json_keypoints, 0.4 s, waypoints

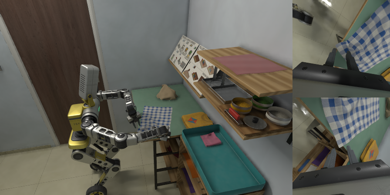R 630 -253 842, 29 55 -78, 37 69 62, 34. L 414 -94 848, 20 1 -98, 94 28 19, 32. Base. Camera 345 -1209 1826, 12 84 -53, 98 -17 -5
{"right": {"points": [595.4, -319.2, 935.7, 620.5, -271.6, 825.1, 640.3, -234.4, 858.8]}, "left": {"points": [390.0, -94.8, 965.7, 437.9, -86.5, 853.0, 389.3, -101.0, 843.1]}, "base": [0.0, 0.0, 0.000]}

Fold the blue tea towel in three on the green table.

{"right": {"points": [587.2, -348.0, 903.5, 621.4, -280.7, 805.8, 638.1, -248.5, 851.1]}, "left": {"points": [325.8, -93.0, 943.4, 414.2, -90.7, 857.3, 365.7, -97.0, 826.7]}}
